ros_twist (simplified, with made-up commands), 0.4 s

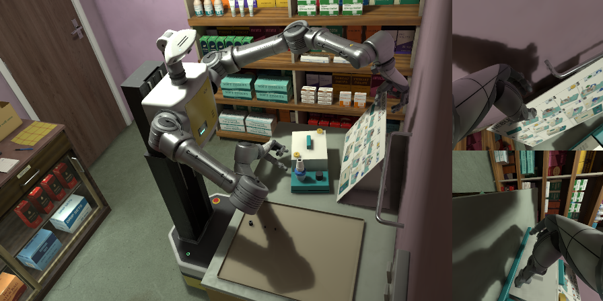R 430 78 34, 75 15 -64, -20 98 0, 74, tips 9 -10 133, 17 112 134, 7 47 81, -11 43 72. L 812 136 321, -29 -4 -96, -95 -6 29, 41, tips 14 -22 134, 26 -79 135, 7 -79 135, -11 -44 71. Base. Camera 832 -1061 1168, -39 65 -65, 91 37 -18

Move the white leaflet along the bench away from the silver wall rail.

right_twist: {linear: {x: 0.000, y: 0.000, z: 0.000}, angular: {x: 0.00, y: 0.00, z: 0.00}}
right_gripper: {position: 0.073}
right_thumb: {thumb_x: 0.000, thumb_y: 0.000, thumb_z: 0.000}
right_index: {index_x: 0.000, index_y: 0.000, index_z: 0.000}
right_middle: {middle_x: 0.000, middle_y: 0.000, middle_z: 0.000}
right_ring: {ring_x: 0.000, ring_y: 0.000, ring_z: 0.000}
left_twist: {linear: {x: 0.019, y: -0.009, z: -0.034}, angular: {x: 0.01, y: 0.02, z: 0.00}}
left_gripper: {position: 0.041}
left_thumb: {thumb_x: 0.000, thumb_y: 0.000, thumb_z: 0.000}
left_index: {index_x: 0.000, index_y: 0.000, index_z: 0.000}
left_middle: {middle_x: 0.000, middle_y: 0.000, middle_z: 0.000}
left_ring: {ring_x: 0.000, ring_y: 0.000, ring_z: 0.000}
cmd_vel: {linear: {x: 0.000, y: 0.000}, angular: {z: 0.000}}
